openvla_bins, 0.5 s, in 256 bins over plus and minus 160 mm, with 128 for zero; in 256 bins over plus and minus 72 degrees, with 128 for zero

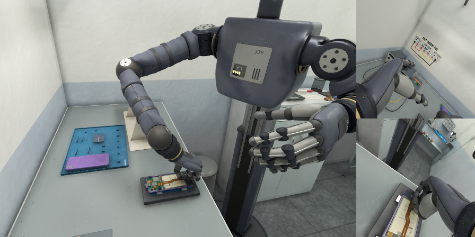R 34 215 748, -5 89 45, 96 -8 26, 0, tips 18 37 107, 20 51 108, 6 43 74, -10 40 66, -21 39 59. L 140 17 364, -90 9 43, 37 -39 84, 96, tips 15 12 123, 21 -106 124, 4 -106 125, -13 -107 122, -28 -104 102. Base. Camera 555, 5 -89 -45

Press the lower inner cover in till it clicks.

128 135 131 128 128 128 0 128 130 127 128 126 127 128 128 127 128 128 127 128 128 128 128 128 128 128 128 128 255 128 128 128 128 128 128 128 128 128 128 128 128 128 128 128 128 128 128
